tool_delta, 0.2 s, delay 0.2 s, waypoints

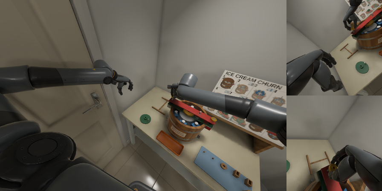R 220 467 511, 0 100 1, 9 -1 100, 22, tips 16 27 123, 25 65 125, 6 66 124, -13 42 57. L -119 416 505, 1 100 0, -71 1 -70, 56, tips 17 -10 124, 27 -83 125, 6 -83 125, -13 -40 67. Base. Camera 739, 0 67 74, 100 0 0

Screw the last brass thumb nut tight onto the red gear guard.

R500500504500500500486t502515496i499491498m500494498r500500500 L500499499500500500501t500500500i501499500m500500500r500500500 B500500500
